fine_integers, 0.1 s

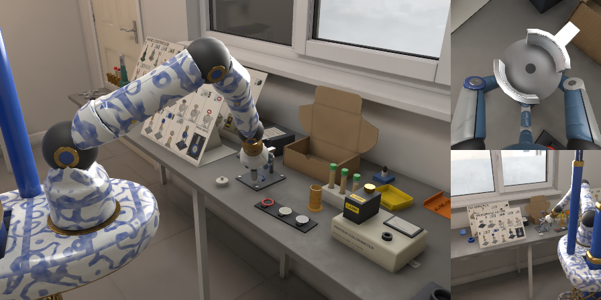R 598 233 49, 31 50 -81, 57 -78 -27, 50, tips 0 -33 146, 27 18 147, -30 17 147. Base. Camera 96 -842 689, 31 85 -43, 93 -36 -3
59786,23335,4939,-25421,-7176,-6355,5013,0,-3272,14621,2661,1783,14667,-2983,1721,14661,0,0,0

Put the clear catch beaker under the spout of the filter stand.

59822,23340,4905,-25425,-7173,-6372,5582,0,-4371,14620,3560,2282,14666,-2980,1736,14665,0,1,0
